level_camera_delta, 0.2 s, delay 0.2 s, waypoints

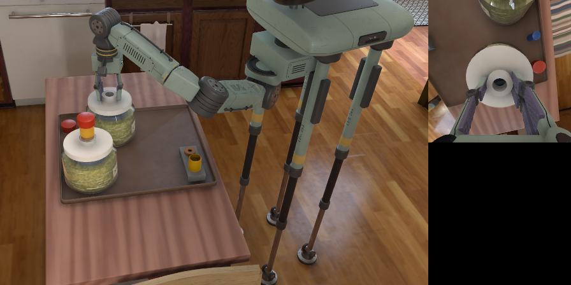R -254 893 1287, 0 100 0, -100 0 5, 46. Base. Camera 1060, 6 64 77, 100 -9 0

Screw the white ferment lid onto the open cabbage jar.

R500503500500604500491 B500500500
